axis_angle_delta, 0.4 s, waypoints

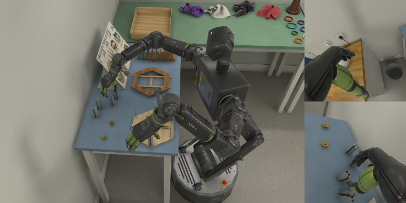R 599 -273 967, -1 1 -100, 92 40 0, 51, tips 15 14 124, 24 79 125, 6 80 125, -10 40 66, -21 39 59. L 524 340 1286, -1 0 -100, -100 0 1, 96, tips 15 12 123, 21 -106 124, 4 -106 125, -13 -107 122, -28 -104 102. Base. Camera 628 951 2207, -15 -65 -75, -96 26 -3

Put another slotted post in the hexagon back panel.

right position: 0.0 0.0 -1.1; rotation: -0.04 -0.83 -0.55 0.2; gripper: 5.1; thumb: 0.0 0.0 0.0; index: 0.0 0.1 0.0; middle: 0.0 0.0 0.0; ring: 0.0 0.0 0.0; little: 0.0 0.0 0.0
left position: 0.0 0.0 0.0
base: 0.0 0.0 0.0
